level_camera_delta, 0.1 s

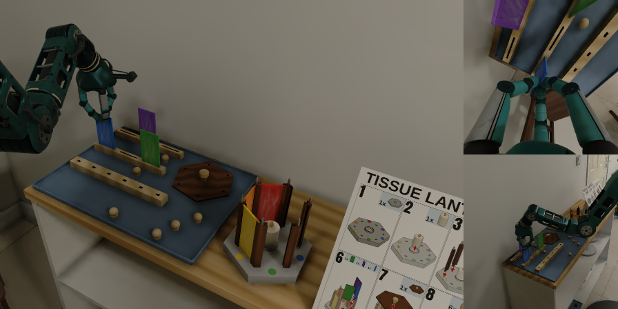R -314 540 919, 1 100 3, -46 3 -89, 2, tips 0 -13 153, 7 4 153, -7 4 152. Base. Camera 668, 4 57 82, 100 -8 0

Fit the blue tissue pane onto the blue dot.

R500498500500500500535t500534475i462478459m538478461 B500500500
